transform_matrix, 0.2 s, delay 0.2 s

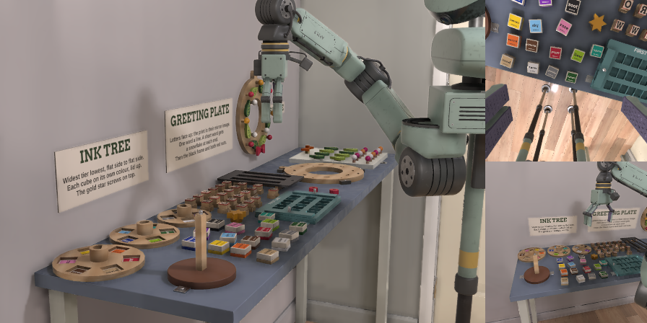R 570 -66 276, 0 0 -100, 0 -100 0, 120. Camera 441 1317 450, 14 -97 -19, -99 -15 0
matrix: 1.000 0.000 0.000 0.570 0.000 -1.000 -0.001 -0.066 0.000 0.001 -1.000 0.276; gripper: 0.120

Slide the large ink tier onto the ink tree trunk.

matrix: 1.000 -0.019 -0.003 0.624 -0.019 -1.000 -0.002 -0.023 -0.003 0.002 -1.000 0.248; gripper: 0.076
